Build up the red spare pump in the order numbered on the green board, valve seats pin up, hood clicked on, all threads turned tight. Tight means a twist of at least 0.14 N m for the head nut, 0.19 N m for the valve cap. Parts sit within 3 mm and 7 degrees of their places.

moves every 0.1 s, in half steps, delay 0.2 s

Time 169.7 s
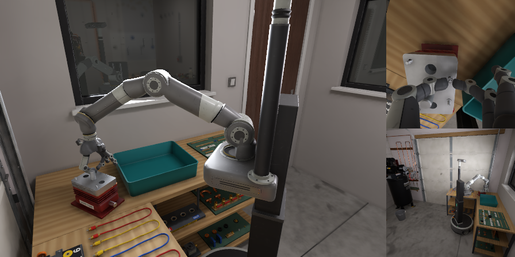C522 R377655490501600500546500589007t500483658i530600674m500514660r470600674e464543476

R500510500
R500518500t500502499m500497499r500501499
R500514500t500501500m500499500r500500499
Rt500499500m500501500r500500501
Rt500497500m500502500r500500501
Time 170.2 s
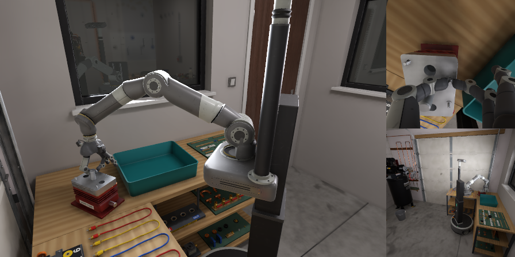C522 R377657490500600500546500589007t500483658i530600674m500514660r470600674e464544476

Rt500496500m500504500
Ri500511494m500505500r500510493
Ri500516490r500515490
Ri500516489m500502500r500522485
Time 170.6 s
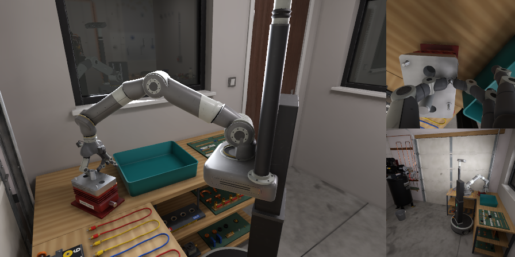C522 R377658490500600500546500589011t500481658i530600674m500515660r470600675e464544476

R500494500i500514489r500518486
R500466500i500510492
R500436500r500509492
R501422501i500504497
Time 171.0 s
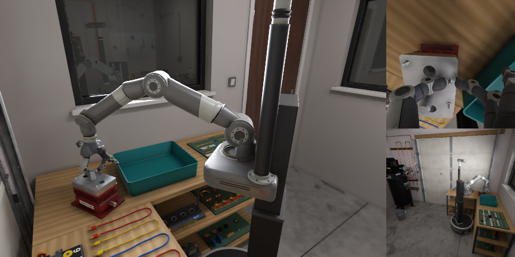C522 R377657490500600500546500589016t500479658i530617663m500519660r470615665e464544476

R501424501
R500440500r500503497
R500458500r500503497
R500478500
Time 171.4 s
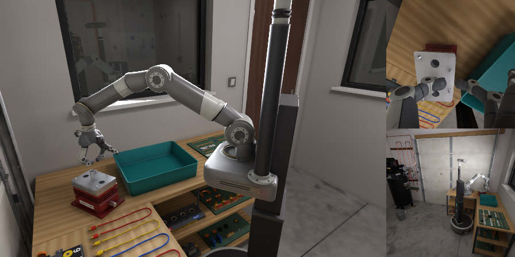C522 R377642490500600500546500589016t500479658i530625657m500519660r470620661e468537475

Rr500506494
hold
hold
B499500499
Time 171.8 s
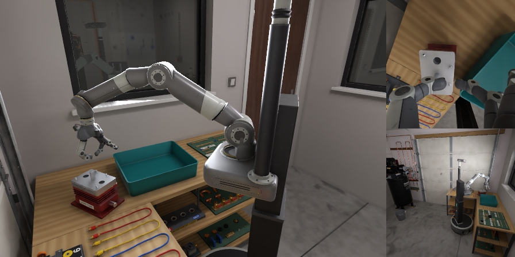C522 R377636490500600500546500589016t500479658i530625657m500519660r470618662e469535474

B490500489
B476501472
R507496502 B464501456
R507494505 B461502453
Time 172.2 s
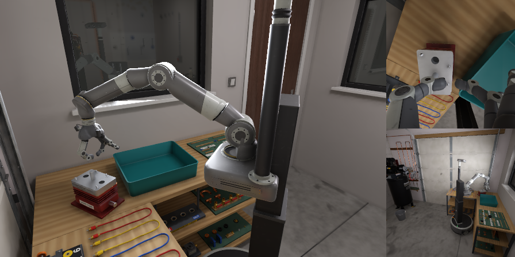C522 R380637493501600500548500588016t500479658i530625657m500519660r470619662e471535475

B467501460
B481501478
B495500491
R496502498 B503500488
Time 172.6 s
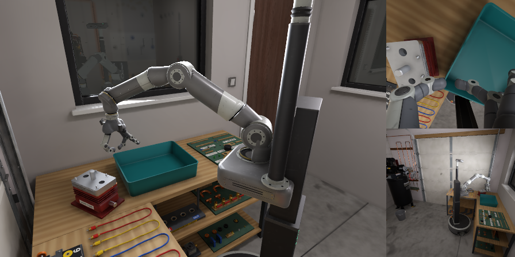C522 R401636509500600500559500581017t500479658i530625657m500519660r470619662e488535480

R497502500 B505500474
R501500504 B505500459
B506500448
R503500503 B508500439
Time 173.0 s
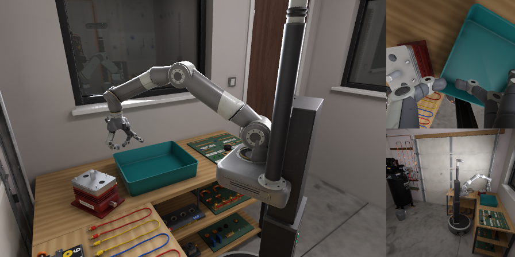C522 R404636520501600500564500577017t500479658i530625657m500519660r470619662e490535484

R501500501 B509500433
R501500504 B509500429
B509500429
B508500431
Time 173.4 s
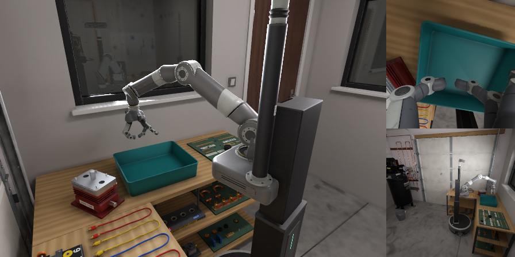C522 R419636556501600500577500563017t500479658i530625657m500519660r470619662e496535502

B508500436
B507500444
R500498497 B506500455
B504500467
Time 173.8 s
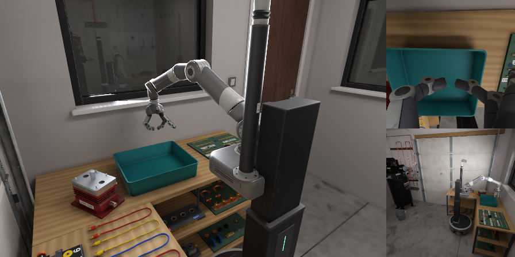C522 R442636589500600500589500546017t500479658i530625657m500519660r470619662e506536521

R497498497 B502500480
R497500497
R496500496
hold
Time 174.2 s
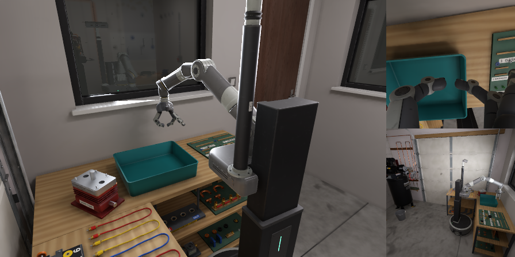C522 R454636601500600499593500538017t500479658i530625657m500519660r470619662e513535529

hold
hold
R530512516500498500500
R559526533500496500500
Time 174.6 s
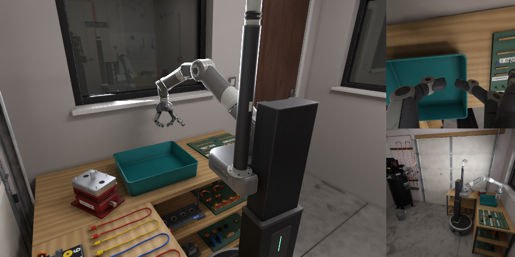C522 R453636600500600500593500538017t500479658i530625657m500519660r470619662e513535529

R578534546500494500500
R586536549500494500500
R588536548500494500500
R586536549500494500500
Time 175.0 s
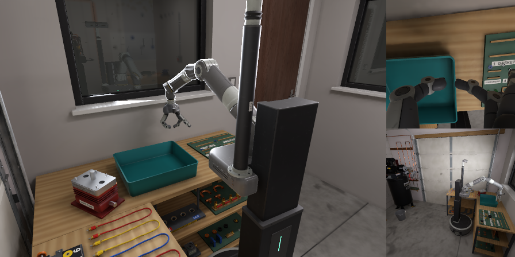C522 R466642608501600500591500541017t500479658i530625657m500519660r470619662e517536532

R588536551500494500500
R586538549500494500500
R586536549500494500500
R586536549501494501500
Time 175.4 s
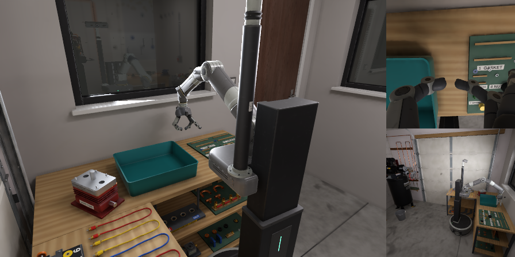C522 R488651621500600499589500546017t500479658i530625657m500519660r470619662e528539542

R586536549501494501500
R586536549501494499500e545530535
R586538549501494499500
R586538549500494500500
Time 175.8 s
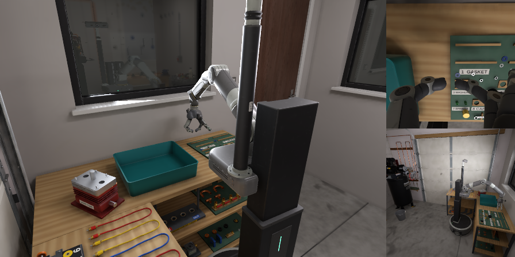C522 R505658630500600499587500550017t500479658i530625657m500519660r470619662e534544547

R586536549500494500500
R586536549501494501500
R586536549503494500500
R585536548501496499500
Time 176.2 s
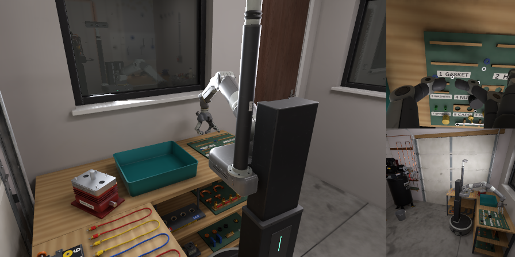C522 R524667642500600499584500554017t500479658i530625657m500519660r470619662e544553555

R578534546500496500500
R568530541501494501500
R555522532
R538516522501498499500
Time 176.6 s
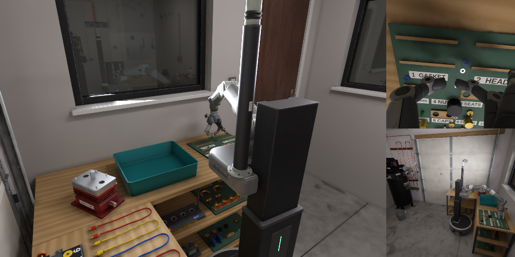C522 R542675652500600499582501558017t500479658i530625657m500519660r470619662e553567561

R518508511
hold
R500498500
hold
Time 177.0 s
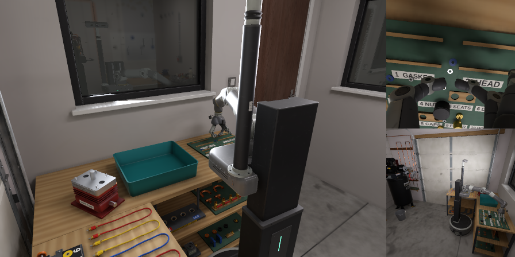C522 R549678656500600499581500559017t500479658i530625657m500519660r470619662e557576564

R499500501500496500500t500496500m500504500
R497496508499478493500t500487500m500513500
R495494515498460486500t500483504m500520508
R492492518497454484500t500481513m500523518
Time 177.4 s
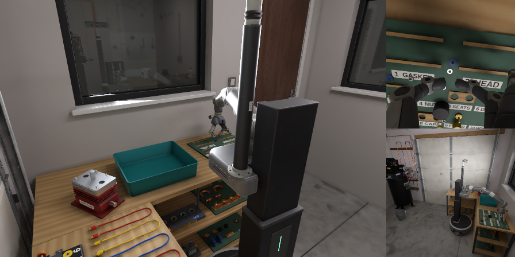C522 R549677657501600499578500562020t500477658i530625657m500521660r470619662e557576564

R493492517500452484500t500483517m500517516
R495494515502450485500
R495494515502450485500
R492496515504452483500
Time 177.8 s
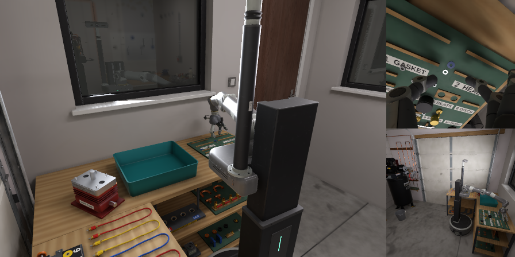C522 R548676661513599501550492586067t500456672i530625657m500546677r470619662e553586564

R493496517505450485500
R492494515506450486500t500500499
R496496514509450486500
R498496515509450486500
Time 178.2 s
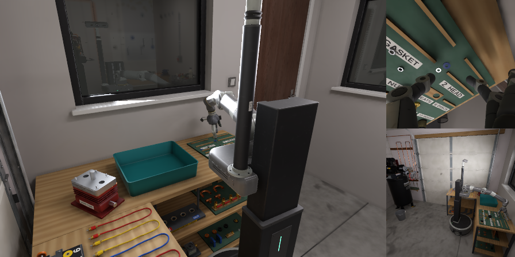C522 R547675664522597511512486598071t500452676i530625657m500547678r470619662e548582563

R496496514511454488500
R497498508507472493500
hold
hold
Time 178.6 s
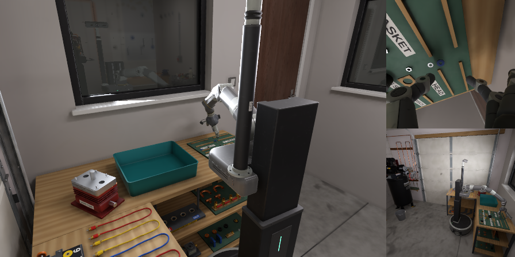C522 R546674668524593526476480595072t500451676i530625657m500547678r470619662e546570561

hold
R500498500
hold
hold
hold
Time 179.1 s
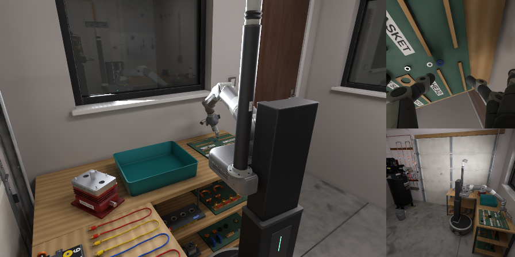C522 R546674668524593527474479594072t500451676i530625657m500547678r470619662e546569561

hold
R501518499
R500536500
R500538500
R499528499
R499518499
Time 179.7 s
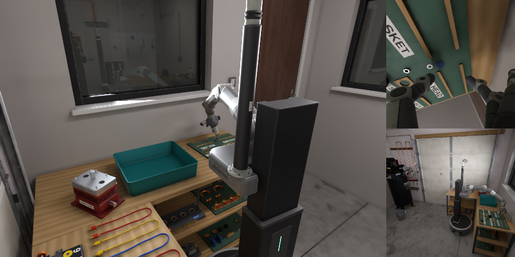C522 R546678668524593527475479595072t500451676i530625657m500547678r470619662e546572561

R501514499
R510506496
R519502488e516480500
R522500486
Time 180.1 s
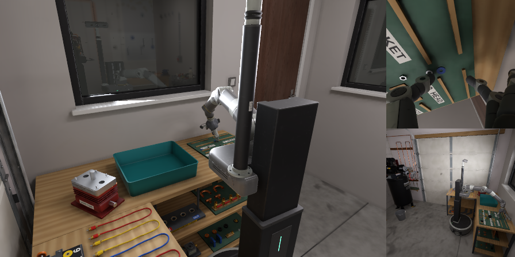C522 R546683668524593527475479594072t500451676i530625657m500547678r470619662e546575562

R518498487
R510482494
R504466499
R501472499
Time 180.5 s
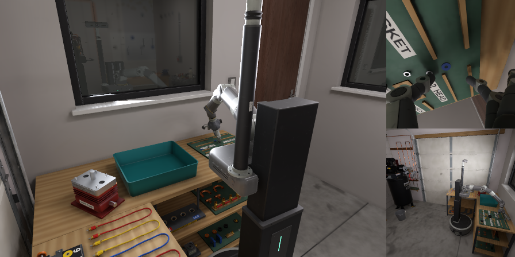C522 R550683665524593527475479594072t500452676i530625657m500547678r470619662e549570561

hold
hold
hold
R502496493494522505500t500504494m500495494
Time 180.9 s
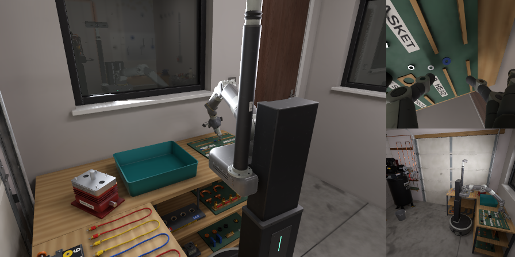C522 R551678665524593527475479594072t500452676i530625657m500547678r470619662e549566561

R504492486489544512500t500509489m500488482
R504494483489550515500t500512483m500488483
R505494482491550516500t500511487m500490489
R504496480492548518500m500490497
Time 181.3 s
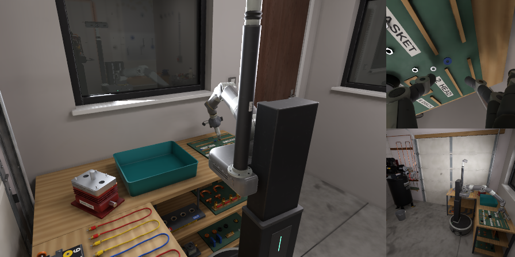C522 R551677663524595519492482598061t500456671i530625657m500540671r470619662e549570561

R505500482492548518500t500504496m500489499
R507504481493548519500t500503499m500493500
R505504482496548520500t500504501m500495500
R507500481499548520500t500505501m500496500
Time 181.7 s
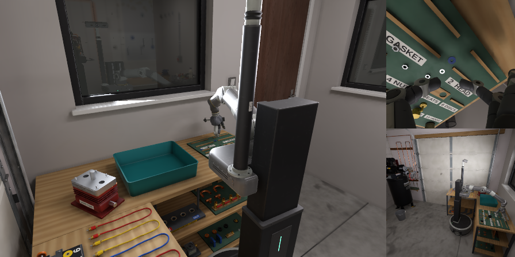C522 R552677659515599505531490594035t500468657i530625657m500527660r470619662e553575563

R506502479499544517500t500506501
R505502488499526511500
Rt500504500
Rt500504500
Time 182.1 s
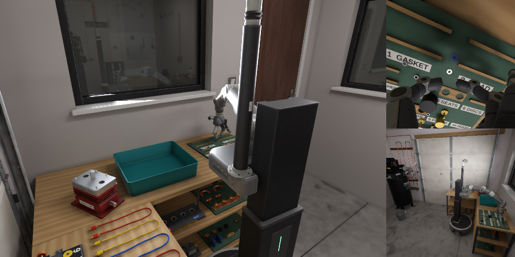C522 R553677654502600500564499577025t500472658i530625657m500521660r470619662e559571563

Rt500499500m500498500
Rt500501499i500494505m500495498r500503498
Ri500500501m500499500r500506495
Rt500502500i500501499m500502500r500505496
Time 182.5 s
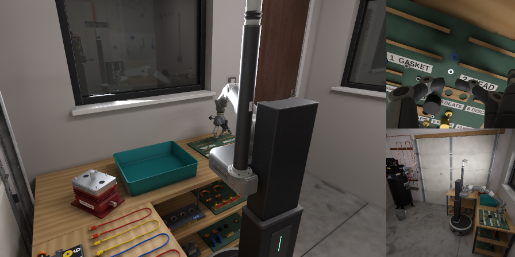C522 R553677654500600500566500575020t500476658i530625657m500519660r470619662e560571563

R501502499m500503501r500503497
hold
Rr500501499
hold
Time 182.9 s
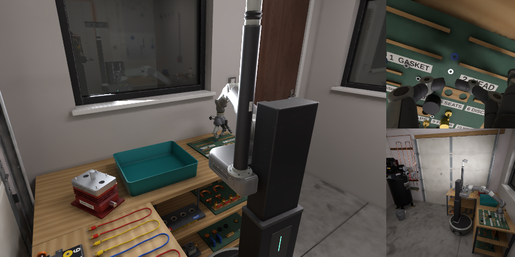C522 R553678654500600500566500575019t500477658i530624657m500520660r470624658e560571563

hold
R500524500
R501550501
R500556503
R500542503
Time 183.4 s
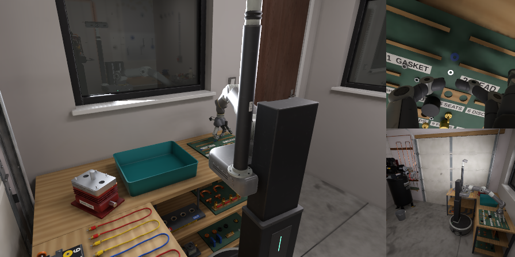C522 R553682654500600500566500575019t500477658i530624657m500520660r470625657e560572563

R500530500
R500520500
R500510500
hold
